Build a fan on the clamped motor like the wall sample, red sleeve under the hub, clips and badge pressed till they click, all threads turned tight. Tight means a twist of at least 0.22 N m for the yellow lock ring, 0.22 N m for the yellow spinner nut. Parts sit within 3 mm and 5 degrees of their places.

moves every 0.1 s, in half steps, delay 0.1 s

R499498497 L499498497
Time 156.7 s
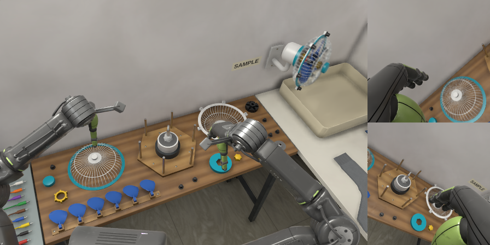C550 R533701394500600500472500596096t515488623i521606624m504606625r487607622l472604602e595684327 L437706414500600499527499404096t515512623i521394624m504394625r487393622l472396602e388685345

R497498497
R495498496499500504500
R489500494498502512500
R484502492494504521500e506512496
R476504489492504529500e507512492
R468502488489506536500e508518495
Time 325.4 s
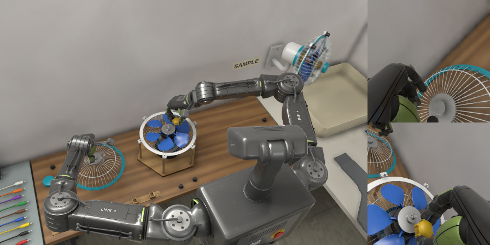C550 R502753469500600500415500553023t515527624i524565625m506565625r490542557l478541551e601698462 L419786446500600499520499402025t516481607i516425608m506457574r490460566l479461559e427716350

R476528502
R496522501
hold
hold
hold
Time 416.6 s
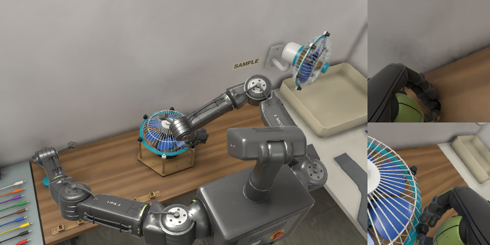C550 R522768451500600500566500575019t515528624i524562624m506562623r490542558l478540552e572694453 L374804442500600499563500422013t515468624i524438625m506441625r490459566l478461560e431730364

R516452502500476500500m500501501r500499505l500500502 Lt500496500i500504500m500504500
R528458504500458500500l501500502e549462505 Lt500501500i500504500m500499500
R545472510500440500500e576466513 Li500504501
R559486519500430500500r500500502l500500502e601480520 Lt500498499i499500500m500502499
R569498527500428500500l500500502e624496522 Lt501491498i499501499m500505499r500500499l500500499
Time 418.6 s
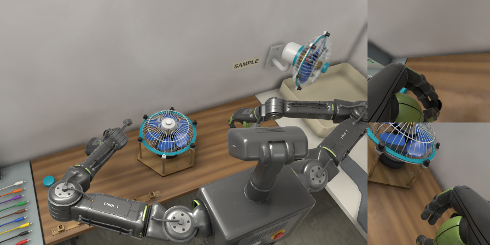C550 R569764466500600500419500559023t515527624i524566625m506566625r490540566l478539560e664706439 L433778439499600500591501460004t515464624i524442625m507446625r490459557l479460551e428713358

L624458492499476497500e532470582
L622458493498478499500e541468587
L624462494496478499500e555456594
L625464494497478497500e569430591
L626466493497478497500e588414587
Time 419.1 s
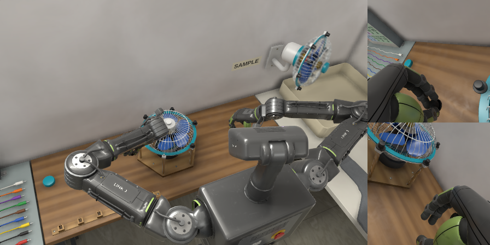C550 R569764466500600500419500559023t515527624i524566625m506566625r490540566l478539560e664706439 L465767437499600500598501481004t515463624i524442625m507446625r490458556l478459551e437704379

L620472492496480499500e599414579
L596488492498484499500e591434561
L563504495499488497500t500488496r500499500l500499500e567456537
L531510496e539482521
L510504497499498497500
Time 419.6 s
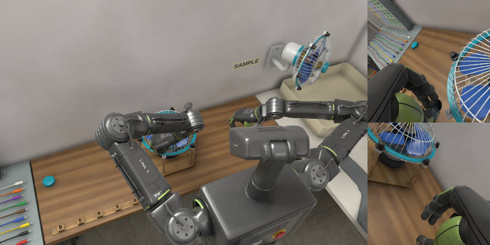C550 R570764466500600500419500559023t515527624i524566625m506566625r490540566l478539560e664706439 L491762437499600500600501497004t515464624i524442625m507446625r490458556l478459551e459685396

hold
hold
hold
hold
hold
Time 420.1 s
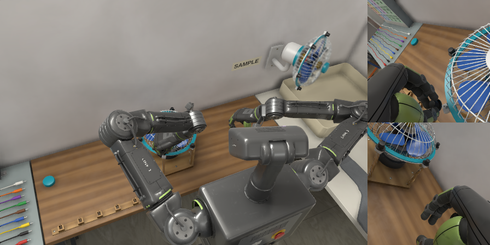C550 R569764466500600500419500559023t515527624i524566625m506566625r490540566l478539560e664706439 L493763437500600499600500498004t515464624i524442625m507446625r490457556l478458551e461685397

R497498497 L497500497
hold
hold
hold
hold
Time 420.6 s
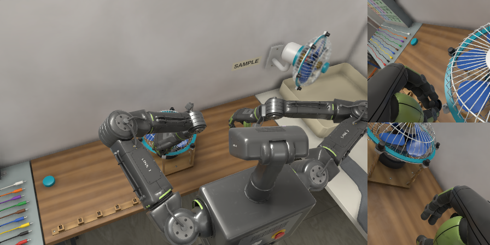C550 R569764466500600500419500559023t515527624i524566625m506566625r490540566l478539560e663706439 L493763437500600499600500498004t515464624i524442625m507446625r490457556l478458551e461685397

L500504500
L501508504
R499496497 L499514504
L499516502
L499516497
L499514497
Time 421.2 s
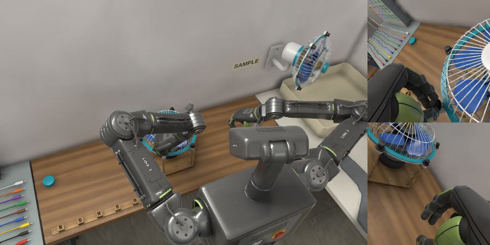C550 R569764466500600500419500559023t515527624i524566625m506566625r490540566l478539560e663706439 L493766438500600499600500498004t515464624i524442625m506446625r490457556l478458551e461687399

L499512497
L499510497
L499506497
hold
hold
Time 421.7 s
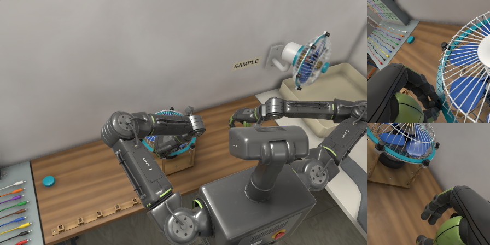C550 R569764466500600500419500559023t515527624i524566625m506566625r490540566l478539560e663706439 L493769438500600499600500498004t515464624i524442625m506446625r490457556l478458551e461689400

hold
hold
hold
L498498495
hold
hold
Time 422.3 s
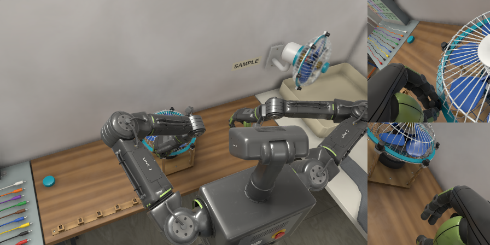C550 R569764466500600500419500559023t515527624i524566625m506566625r490540566l478539560e663706439 L493770438500600499600500498004t515464624i524442625m506447625r490457556l478458551e461689400

L498506495t501485495i498509497m499507497
L498514495t501483494i498510496m499508496
L499516496
L499518496t501482493i497511496m500504498
L498522495i497510497m500501500
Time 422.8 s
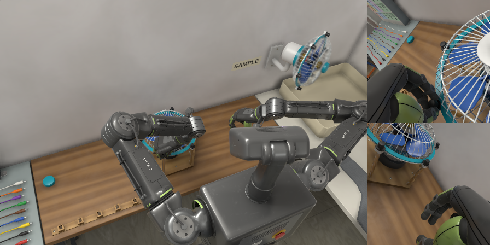C550 R569764466500600500419499559023t515527624i524566625m506566625r490540566l478539560e663706439 L493770438500600500600500498001t515462624i524442624m506451622r490457556l478458551e461689400

L498524495t502482493i498509497m500503498
hold
hold
L498508495t501491497i499504499m500501500
L498494495t499500500i499500500m500498501
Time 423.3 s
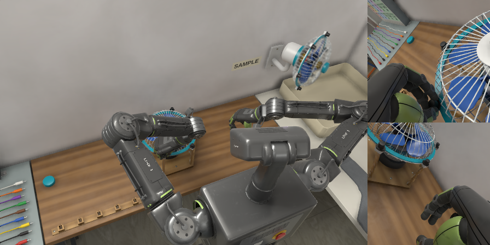C550 R569764466500600500419499559023t515527624i524566625m506566625r490540566l478539560e663705439 L493771438499600501600501498000t514462624i524442624m506454621r490457556l478458551e461690400

L496492494t500503500i499498500m500496501
L498492495t500505500i499497500m500494501
Lt500511500i500490500m500482503r500501502l500501501
L501490496t501523500i501475500m500470503r500501504l501503503
L501474498t501525501i500474500m500472503l500501504e503480492
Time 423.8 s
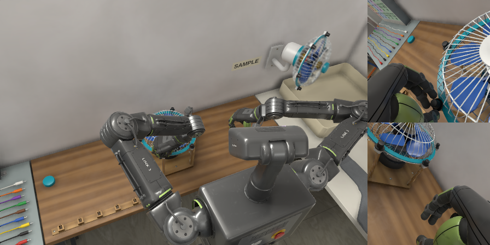C550 R569764466500600500419500559023t515527624i524566625m506566625r490540566l478539560e663706439 L492769437500600499600500498017t514470624i524434625m506442623r490458557l478459551e461689400

L496456499500502500500i500484500m500478501r500501507l500501503
L484452496500508500500t500509500r500501505l500499504
L467460492500514500500r500501505l501501504
L440484489500524500500r500500502l501501504
L416508486500530500500
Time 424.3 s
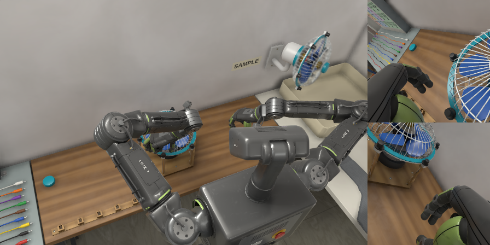C550 R569764466500600500419500559023t515527624i524566625m506566625r490540566l478539560e663706439 L488760437500600499599500490063t515492624i524413625m506414625r490460565l478460558e458683394

L397524484500530500500r500500501
L387530484502526501500e426526411
L384534486502524501500e430538406
L384532486500522500500e433558403
L381534487500520500500e440572402
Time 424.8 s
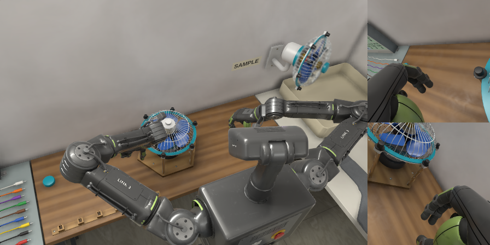C550 R569764466500600500419500559023t515527624i524566625m506566625r490540566l478539560e664706439 L459767433500600499594499465064t515493624i524413625m506414625r490460566l479461559e439690372

L380534486502518501500e456566405
L382534485502518501500e468564412
L382534485501518503500e479554422
L381534487501516503500
L383534487500518500500
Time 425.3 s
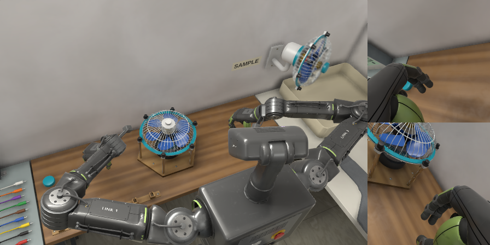C550 R569764466500600500419500559023t515527624i524566625m506566625r490540566l478539560e664706439 L427777429500600499586499449064t515493624i524413625m506414625r490460566l479461559e428707348

R501498498 L385532488500518500500
L385534488502518501500
L384536490502518501500
L384536490502516501500
L386540491502516501500
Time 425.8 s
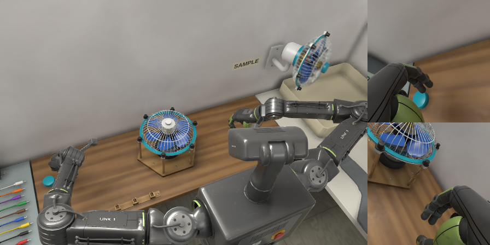C550 R569764466500600500419500559023t515527624i524566625m506566625r490540566l478539560e663706439 L396788426500600498576499435064t515493624i524413625m506414625r490460566l479461559e427713338

L396540492502516501500
L425538496502512501500
L456534499504508501500
L482520502
hold
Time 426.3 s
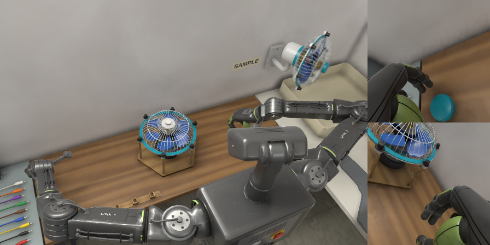C550 R568764466500600500419500559023t515527624i524566625m506566625r490540566l478539560e663706439 L374799423500600499569499427064t515493624i524413625m506414625r490460566l479461559e426719345

hold
hold
hold
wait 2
L506496502
hold
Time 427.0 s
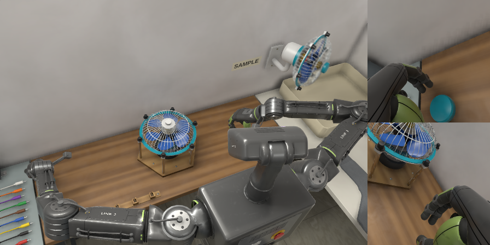C550 R569764466500600500419500559023t515527624i524566625m506566625r490540566l478539560e663706439 L374799424500600500569500427064t515493624i524413625m506414625r490460566l479461559e427720346

hold
hold
L503510499498500499500t500494500i500506500m500505500
L504524499
L504528499i500506500
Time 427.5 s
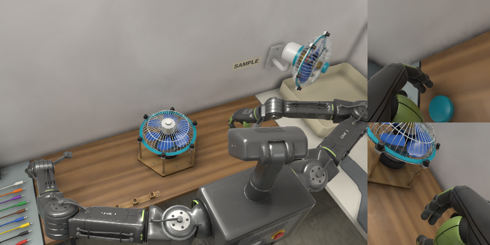C550 R569764466500600500419500559023t515527624i524566625m506566625r490540566l478539560e663706439 L375799424500600499569500427062t515492624i524414625m506415625r490460566l479461559e427720346

L503522499t500496500i500505500m500505500
L503512499t500496500i500505500m500505500
Lt500496500i500505500
Lt500496500i500505500m500505500
Lt500496500i500505500m500505500
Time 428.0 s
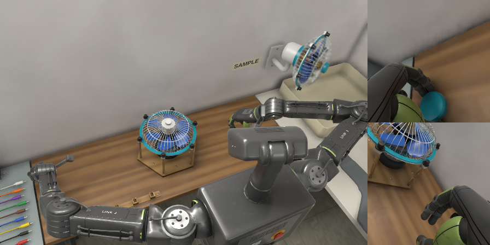C550 R569764466500600500419500559023t515527624i524566625m506566625r490540566l478539560e663706439 L375805424500600499569499427046t515484624i524424625m506423625r490460566l479461559e427722348

Lt500501500i499500500
Lt500496500i499501500m500501500
Lt501488498i499504499m500503499r500500498l500500498
L503494499t501479496i499509498m500507497r500500497l501500497
L510480502t501479496i499510498m500509497
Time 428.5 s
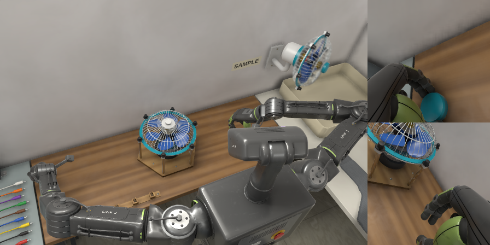C550 R569764466500600500419500559023t515527624i524566625m506566625r490540566l478539560e663706439 L375805424500600499569499427043t515483624i524425625m506426625r490460566l479461559e427722348

L525464507499502502500t501480496i499512498m500510497r500500497l501499497
L555448520499504502500r500500497
L585440531500506500500t502480496l500500498e500468483
L602438535500506500500i499511498r500500497l500500498e500468487
L610440538500508500500e501472498
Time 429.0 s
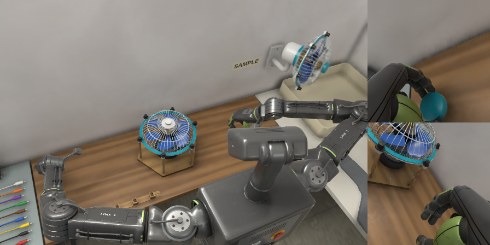C550 R569764466500600500419500559023t515527624i524566625m506566625r490540566l478539560e663706439 L386795428499600499567500426040t515482624i524426625m506426625r490460561l479460555e426717344

L611442540r500499497l500499498
L611442540501504498500
L613442541501504498500
L612444538500504500500r500499498l500499499e506472536
L612444538e509470550
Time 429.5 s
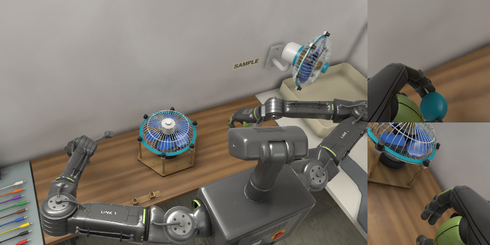C550 R569764466500600500419500559023t515527624i524566625m506566625r490540566l478539560e663705439 L415780440499600499563500423040t515482624i524427625m506426625r490459558l479459552e427711346

L611444540e514466560
L611444540m500509498r499499499l500499499e518466566
L612444538e524464568
L612446538e531462573
L612446538e538462578
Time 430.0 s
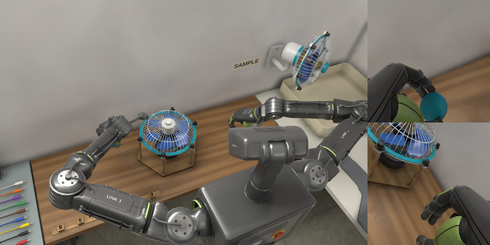C550 R569764466500600500419500559023t515527624i524566625m506566625r490540566l478539560e663706439 L442767450499600499563500422040t515482624i524427625m506426625r490458556l478458551e431702362

L613446539498502499500e544462578
L613448539499504497500e552462579
L613452539501506498500e556466574
L613456539500508500500e561470571
L607472534500508500500e563478567
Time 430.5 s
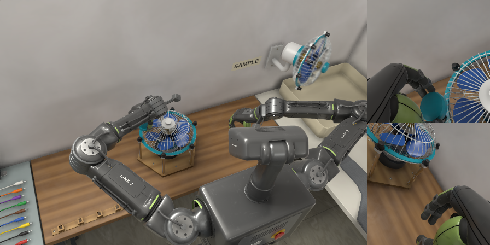C550 R569764466500600500419500559023t515527624i524566625m506566625r490540566l478539560e663706439 L475752462499600499561500421040t515482624i524427625m506426625r490458556l478458551e443692382

L593486530501508498500e558488557
L561508520501506498500
L531522509500504500500
L510518502
Lt503479496
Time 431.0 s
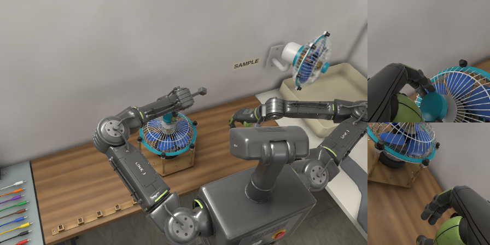C550 R569764466500600500419500559023t515527624i524566625m506566625r490540566l478539560e663706439 L495750470499600499556499417040t515482624i524427625m506426625r490458556l478458551e456689395

hold
hold
hold
hold
L497498497
L495498496
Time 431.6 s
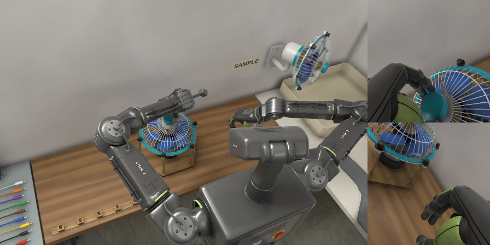C550 R569764466500600500419500559023t515527624i524566625m506566625r490540566l478539560e663706439 L496752470499600499556499417040t516482624i524426625m506427625r490458556l478458551e456690396

hold
hold
hold
L497502497
L495508496498500499500
L497512497
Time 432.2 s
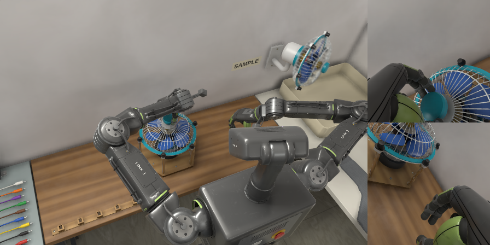C550 R569764466500600500419500559023t515527624i524566625m506566625r490540566l478539560e663706439 L496752470499600499556499417040t516482624i524426625m506427625r490458556l478458551e455690396

L499514497
L499514497
L499512496
hold
hold
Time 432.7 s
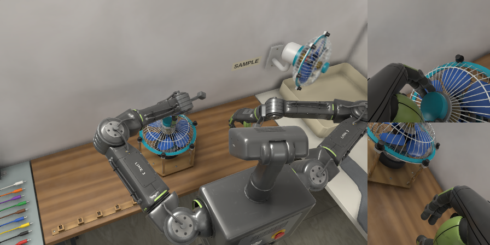C550 R569764466500600500419500559023t515527624i524566625m506566625r490540566l478539560e663706439 L495756470500600498556498417040t516482624i524426625m506426625r490458556l478458551e455692396

hold
L499498497t501490498i499506499m500505499
Lt500501500i500501500m500501500
L499496497t500502500i500498500m500498500
Lt500504500i500496500m500496500
L499496497t500505500i500493500m500493500r500501502l500501501
L499494497m500494500r501503503l501502505
L499482497t499502500r500502506l500502503
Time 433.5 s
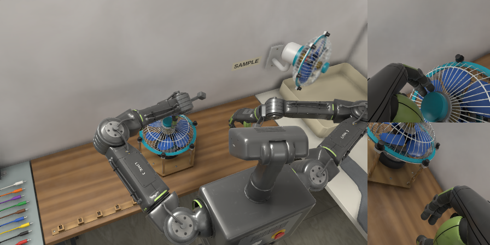C550 R569764466500600500419500559023t515527624i524566625m506566625r490540566l478539560e663706439 L495756470499600498556498417049t516486624i524422625m506422625r490458556l478458551e455692396

L498470499r500501504l501502505
L494472506r500500503l501501504
L488482515r500500502l501501504
L480490525502500501500r500500502l500500502
L478496530r500500502l500500502e504502506
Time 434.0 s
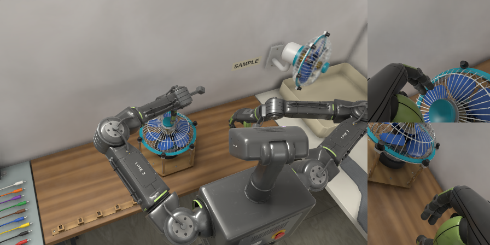C550 R569764466500600500419500559023t515527624i524566625m506566625r490540566l478539560e663706439 L494751472499600498556498417055t515488624i524419625m506418625r490460563l479461558e455691396

L481502523503500499500r500500502
L490508511r500500502
L495514502
L498518499r500500501
L499520497t500499500
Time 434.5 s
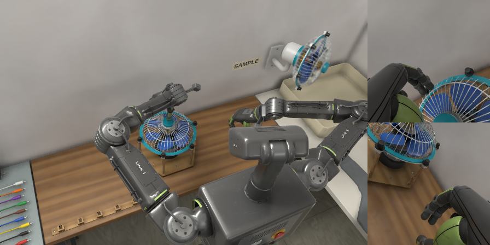C550 R569764466500600500419500559023t515527624i524566625m506566625r490540566l478539560e663706439 L490752477500600499556499417055t515489624i524419625m506418625r490460565l479461560e456692397

L499528496
L498532495
L497536497t501498501
Lt502498501
hold
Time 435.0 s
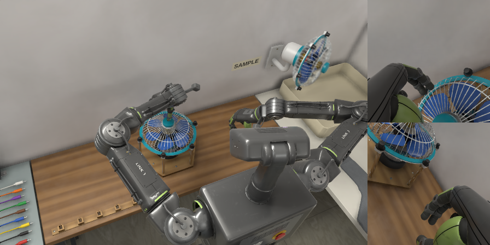C550 R569764466500600500419499559023t515527624i524566625m506566625r490540566l478539560e663705439 L491753477501600499556499417055t514489624i524419625m506418625r490460566l479461560e455693397

hold
L498512495t502505501i500494500m500494500
L496488494t503508501i500492500m500492500
L491466490t502510501e498476487
L483448477t500506500
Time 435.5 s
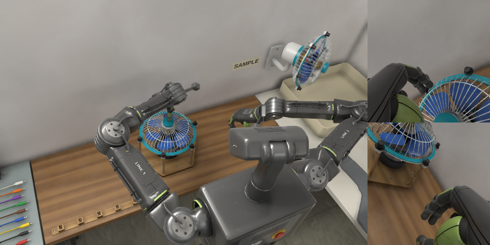C550 R569764466500600500419500559023t515527624i524566625m506566625r490540566l478539560e663706439 L490752477501600497556497417062t516491625i524414625m506414625r490460566l479461560e456693397

L463452450504502501500t499501499
L439464427502504501500
L421480412500508500500e430498406
L416494408500514500500e428508393
L417502406500518500500
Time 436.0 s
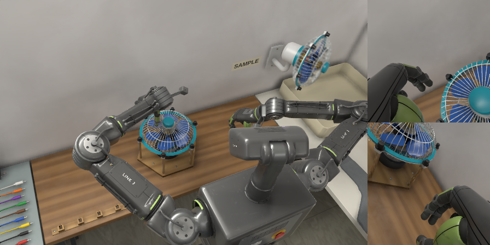C550 R569764466500600500419499559023t515527624i524566625m506566625r490540566l478539560e663706439 L476743461500600499552500414070t516496624i524411625m506411625r490460566l479461560e444689381

L422508406500518500500
L422510406500514500500
L420510403498508499500
L422510406498504499500
L424512411
